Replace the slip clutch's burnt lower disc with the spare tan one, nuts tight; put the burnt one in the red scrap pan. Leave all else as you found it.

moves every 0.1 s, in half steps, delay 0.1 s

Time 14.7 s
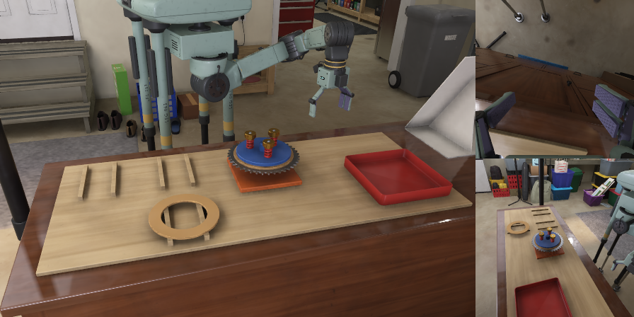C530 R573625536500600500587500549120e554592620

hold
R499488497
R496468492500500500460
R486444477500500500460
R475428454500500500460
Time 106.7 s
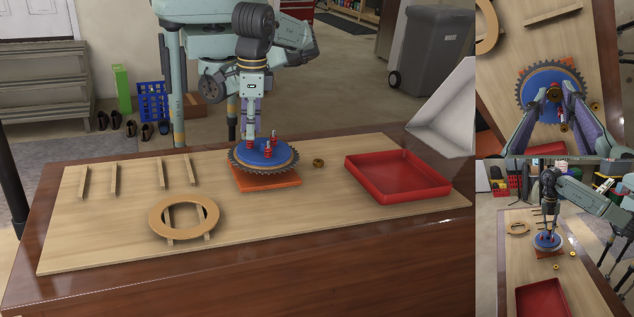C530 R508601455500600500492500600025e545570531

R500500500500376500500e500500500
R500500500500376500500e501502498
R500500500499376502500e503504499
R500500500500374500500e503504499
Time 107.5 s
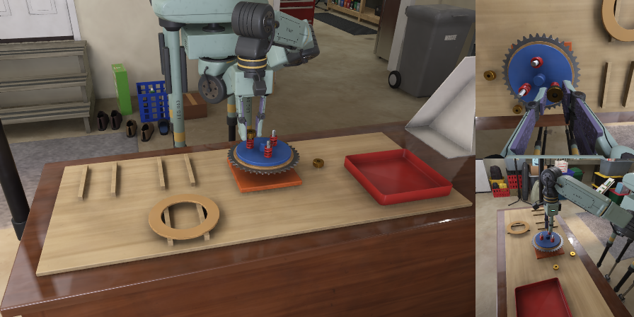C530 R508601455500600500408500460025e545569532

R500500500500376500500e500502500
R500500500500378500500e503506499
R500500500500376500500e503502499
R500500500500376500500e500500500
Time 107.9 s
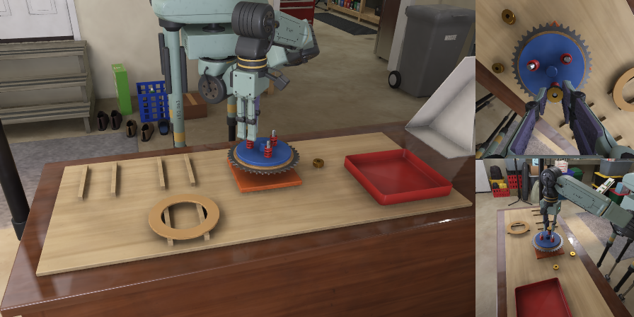C530 R508601455500600500463500407025e545570531

R500500500500378500500
R500500500500384500510
R500500500500426500509
R500498500500474500500
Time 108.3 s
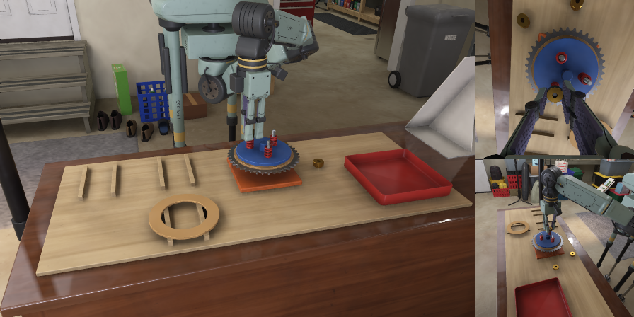C530 R508601455500600500555500417029e544566534

hold
R500500500500508500500
R500500500500550500500e508520488
R500500500500596500500
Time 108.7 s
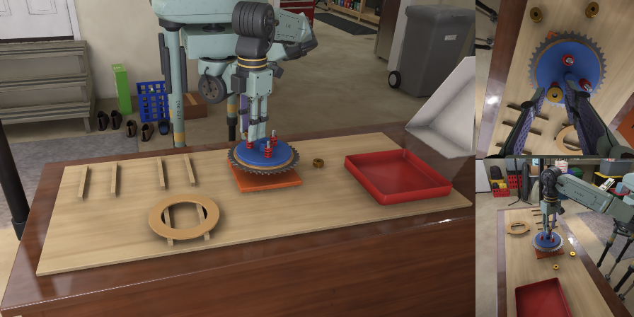C530 R508601455500600500557500418035e544566534

R500502500500618500500
R500502500500622500500
R500500500500624500500
R501500498500624500500
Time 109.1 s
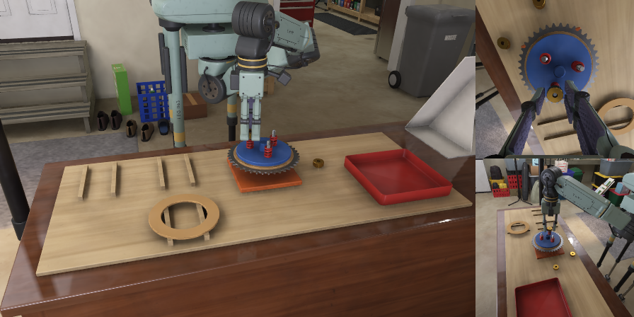C530 R508601455500600500484500401034e546573530

R500500500498622499500
R498500499500624500500e503520490
R500500500500624500500e500510494
R500500500500624500500e500500500
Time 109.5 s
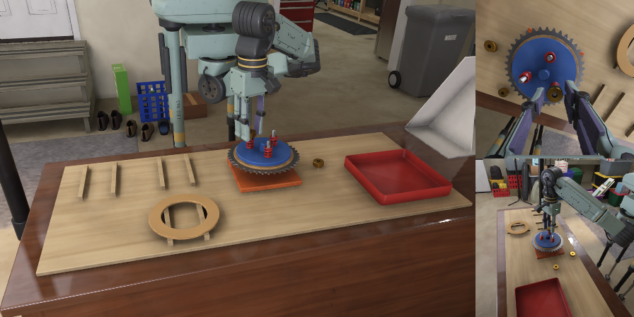C530 R508601455500600500413500451034e547578527

R500500500500622500500e500500500
R500500500500624500500e501502498
R500502500500626500500e500500500
R500500500498624499500
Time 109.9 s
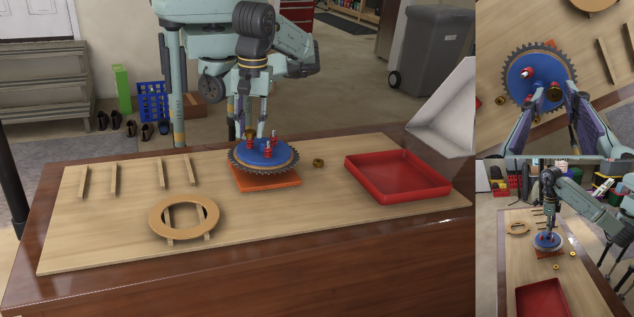C530 R508601455499600500407499537034e547579526

R500500500498622499500e499498502
R500500500500622500500
R500500500500622500500e499492504
R500500500500624500500
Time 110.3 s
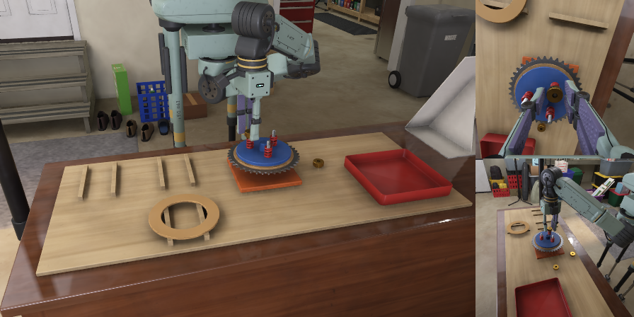C530 R508601455500600500472500596034e547579526

R500500500500626500500e499494502
R500500500500622500500e500500500
R500500500500624500500
R500500500500626500500e501514492
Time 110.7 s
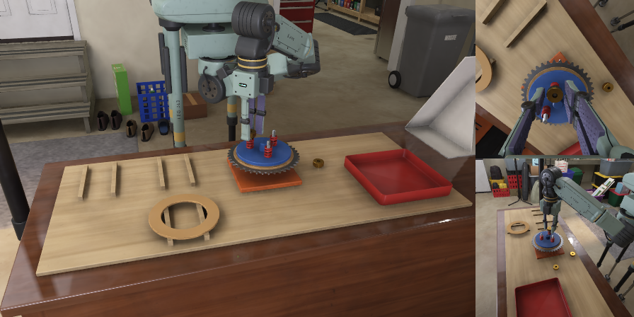C530 R508601455500600500557500582034e547578526

R501500498500626500500e499504497
R500500500500614500482e500500500
R499500502500572500500
R500500500500530500500
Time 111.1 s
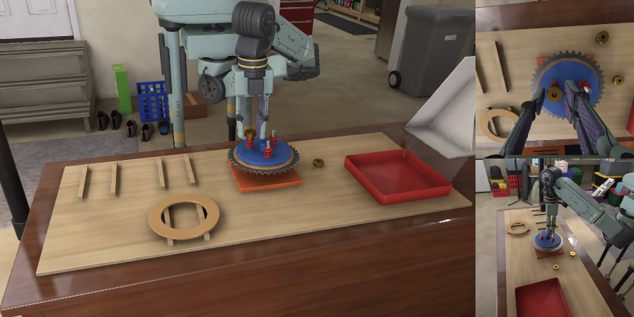C530 R508601455500600500600500508033e547580525

hold
hold
hold
hold
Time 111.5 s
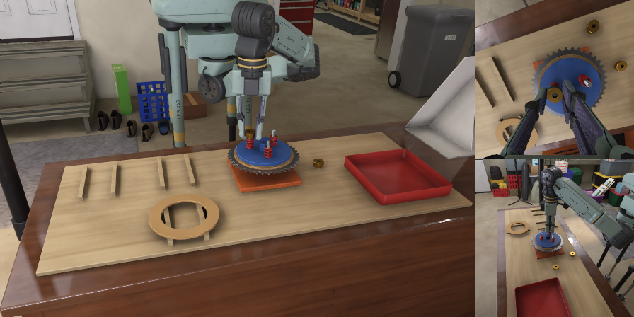C530 R508601455500600500600500495025e547581525

hold
hold
hold
R500500500498450499500
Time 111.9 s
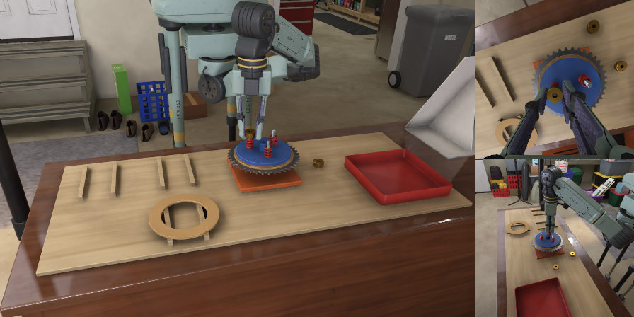C530 R508601455500600500600500495025e547581525

R500500500500400500500
R500500500500378500500
R500500500501378498500e491464520
R500500500500376500500
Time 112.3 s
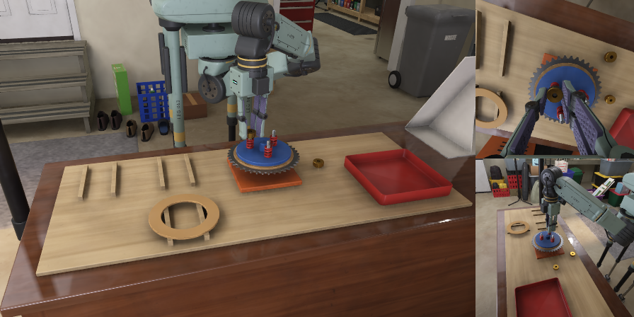C530 R508601455500600500580500560025e547577527

R500500500500378500500
R500500500500378500500
R500500500500378500500e496486507
R500500500502374501500e501502496
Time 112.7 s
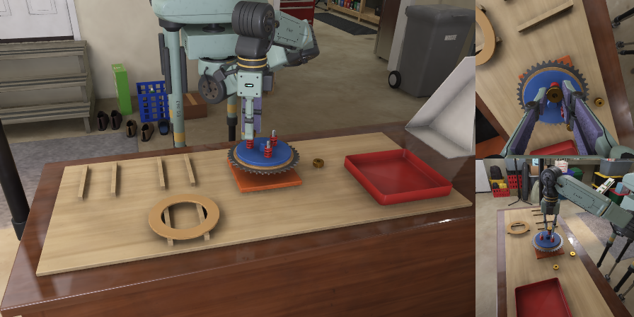C530 R508601455500600500504500600025e545570531

R500500500500376500500e501500498
R500500500500376500500e500500500
R500500500502376501500e497496501
R500500500502378501500e501502498
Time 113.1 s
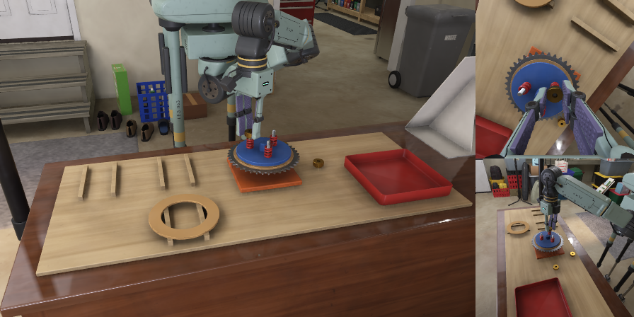C530 R508601455500600500424500565025e545570531

R500500500500376500500e500502500
R500500500500376500500e501504498
R499500502500376500500e503504499
R499500502500376500500e502500501
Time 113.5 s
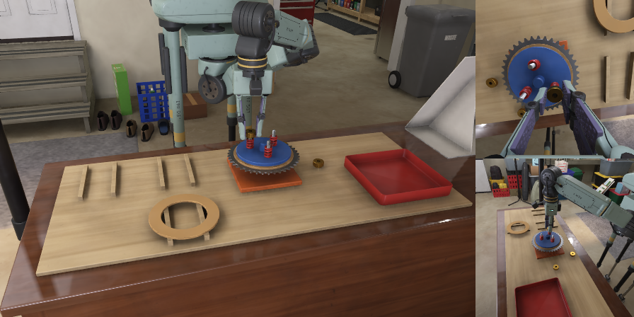C530 R508601455500600500402500482025e545570531

R500500500500374500500e499498502
R500500500500374500500e497494503
R500500500500376500500e500502500
R498500499500378500500e500500500
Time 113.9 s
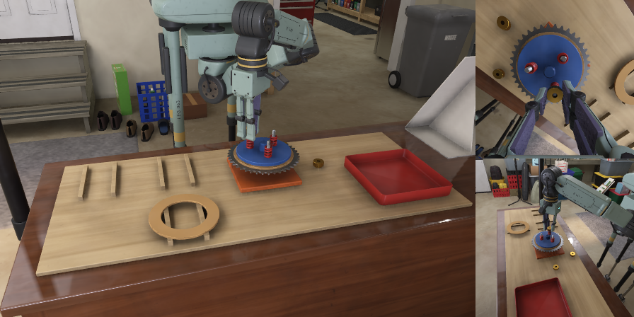C530 R508600455500600500453500412025e545569532

R498500499500376500500e503504499
R500500500500376500500
R500500500500384500500
R500496500500426500500
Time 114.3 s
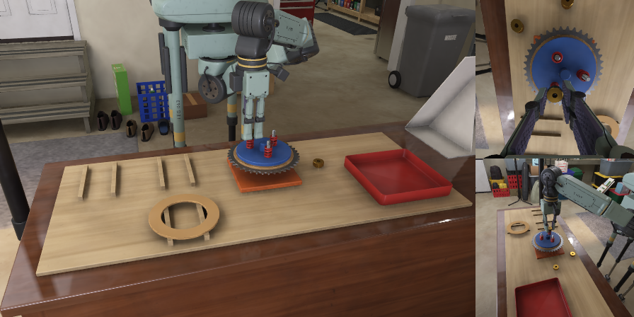C530 R508600455500600500540500408025e545569532

R500492500500472500500
hold
hold
hold
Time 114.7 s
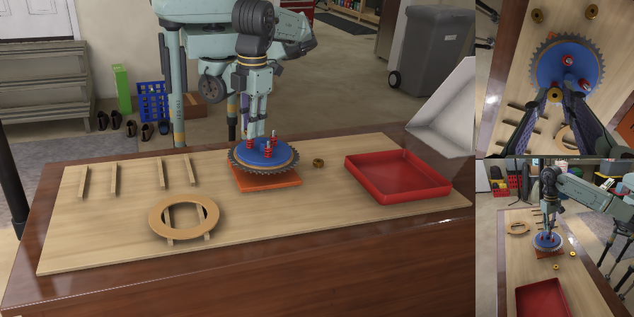C530 R508599455500600500560500420025e543565533

R500488500e499504497
R502478501499502502500
R517472507500512500500
R536474518500524500500
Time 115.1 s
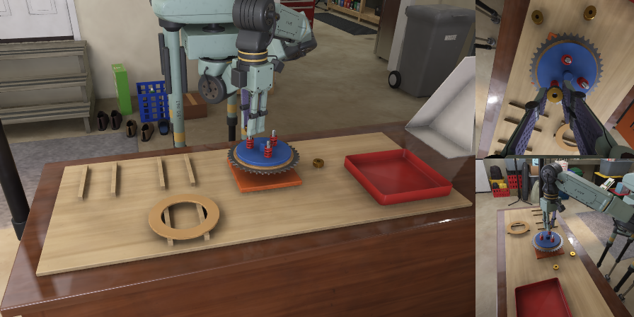C530 R508597455500600500558500419025e543566533

R565486532500536500500
R593502545500546500500
R607516551500554500500
R609528552500556500500
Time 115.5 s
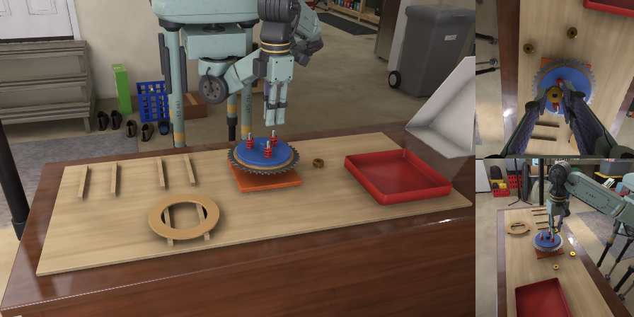C530 R526595464500600499528499404025e552569544

R600546549503558499500
R589564543503558499500e554564549
R571586533501556498500e548564547
R549598524500552500500e535546547
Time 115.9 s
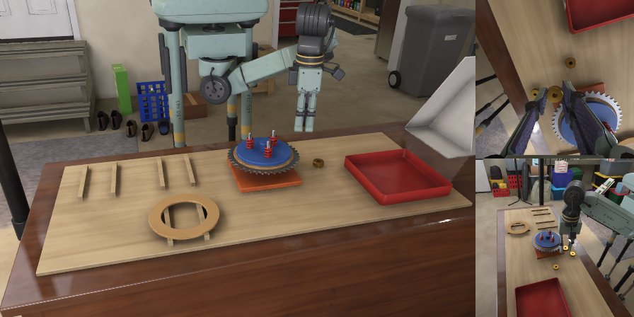C530 R544606473500600500491500400025e561578553

R525590512500542500500e523534533
R509568505500526500500
R502542501500512500500
R500522500
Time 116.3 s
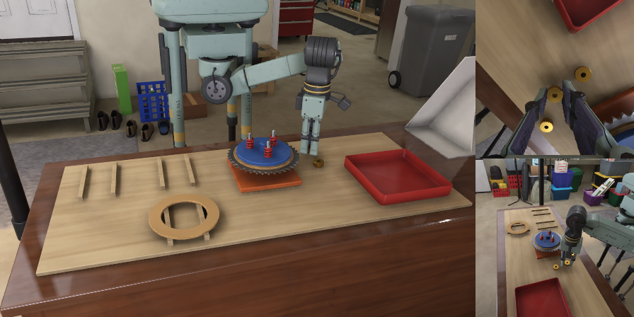C530 R548623475500600500466500406025e567587560

R500506500
hold
hold
R500500500500500500510
R500500500500500500509
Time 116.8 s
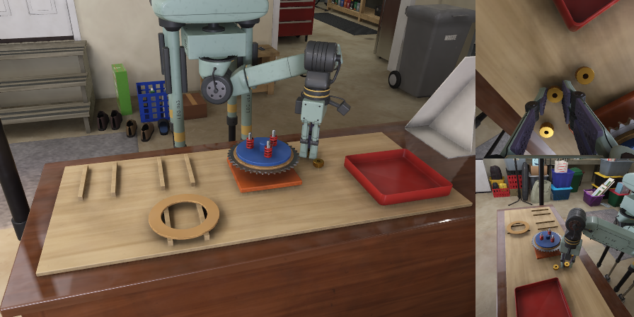C530 R548625475500600500466500406025e568589560

hold
hold
hold
hold
R500476500500502500500
